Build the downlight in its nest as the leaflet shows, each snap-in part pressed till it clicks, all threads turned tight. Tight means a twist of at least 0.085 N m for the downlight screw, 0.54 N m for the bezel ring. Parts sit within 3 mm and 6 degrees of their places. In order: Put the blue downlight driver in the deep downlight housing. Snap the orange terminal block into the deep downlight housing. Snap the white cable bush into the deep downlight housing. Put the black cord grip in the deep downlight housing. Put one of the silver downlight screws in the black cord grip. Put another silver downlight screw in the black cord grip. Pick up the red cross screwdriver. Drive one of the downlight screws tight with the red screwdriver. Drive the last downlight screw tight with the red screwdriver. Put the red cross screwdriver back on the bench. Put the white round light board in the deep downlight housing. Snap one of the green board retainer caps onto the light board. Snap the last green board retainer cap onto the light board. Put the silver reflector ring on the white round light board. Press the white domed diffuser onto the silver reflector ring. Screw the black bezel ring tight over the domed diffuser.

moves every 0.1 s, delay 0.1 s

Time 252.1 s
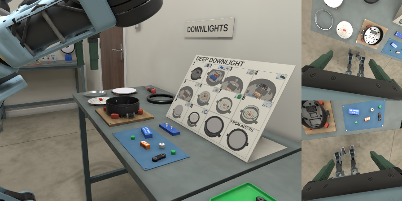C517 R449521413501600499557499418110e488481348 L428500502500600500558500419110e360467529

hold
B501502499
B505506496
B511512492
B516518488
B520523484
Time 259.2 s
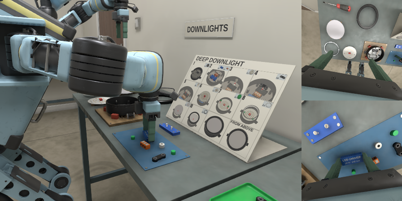C517 R496580421500600500525500403063e474513348 L459500542500600500540500409110e397467582

R499488501500500500490
R497476504
R491468515500499500500e507489507
R483466527500497500500e515486517
R477474537500495500500e521488526
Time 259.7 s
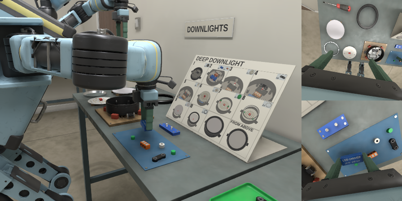C517 R493569425500600500526500403063e475510350 L459500542500600500540500409110e397467582

R473484543500494501500e525490534
R471490545501494501500
R471493545501494501500
R471493545500495500500
R471493545500495500500e520493552
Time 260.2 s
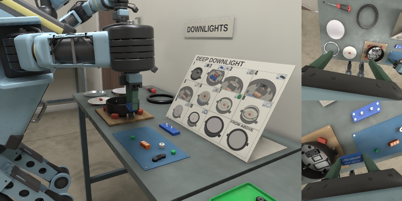C517 R478562448500600500536500407063e487506369 L459500542500600500540500409110e397467582

R471494545501494500500e515491554
R471495545501494501500e511494555
R472501545501494501500e507497556
R473512540500495501500
R483520525500497500500
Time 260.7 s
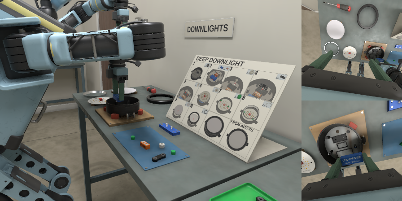C517 R462561472500600500546500411063e495502400 L459500542500600500540500409110e397467582

R494525508
R500518500
R500508499501500500500
R500503500
hold
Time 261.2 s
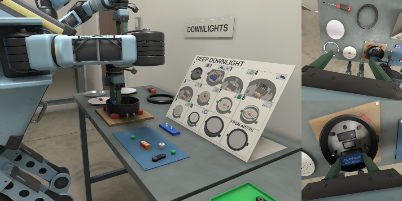C517 R459569476500600500548500412063e495508409 L459500542500600500540500409110e397467582

hold
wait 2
R501504500
R502508500
R502510500
R501509500
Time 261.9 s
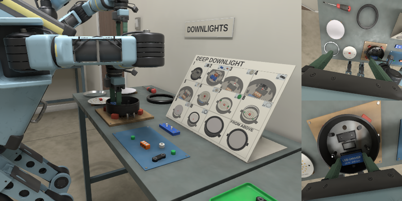C517 R460571476500600500548500412063e495509408 L459500542500600500540500409110e397467582

R500507500
R499504500500499500500
hold
hold
R500502500500500500510
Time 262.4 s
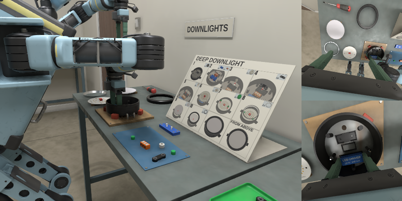C517 R460574476500600500548500412063e495511409 L459500542500600500540500409110e397467582

R500502500500500500507
hold
hold
R500493500
R500481500
